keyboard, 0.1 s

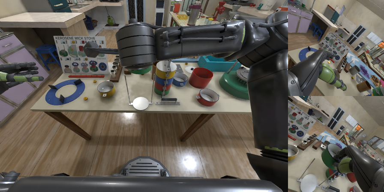R -25 222 347, -1 93 36, 5 -36 93, 0, tips 15 44 123, 23 55 125, 6 55 125, -10 43 56, -22 42 51. L -372 196 276, 66 31 68, 73 -4 -69, 96, tips 15 12 123, 21 -106 124, 4 -106 125, -13 -107 122, -28 -104 102. Base. Camera 542, 0 76 65, 100 0 0

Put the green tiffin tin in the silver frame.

R> f7 s5
